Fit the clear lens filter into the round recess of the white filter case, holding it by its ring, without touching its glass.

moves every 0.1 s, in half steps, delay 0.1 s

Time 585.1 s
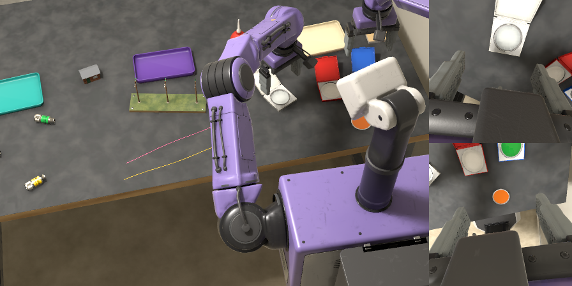C555 R587840559500600500599500515094e645774498 L533867556500600500579500561094e500780485

hold
hold
hold
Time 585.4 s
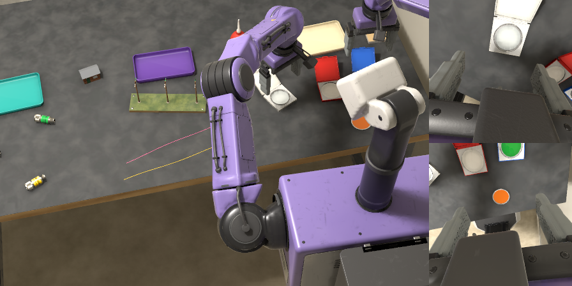C555 R587840558500600500599500515094e645774498 L533867556500600500579500561094e500780485

done
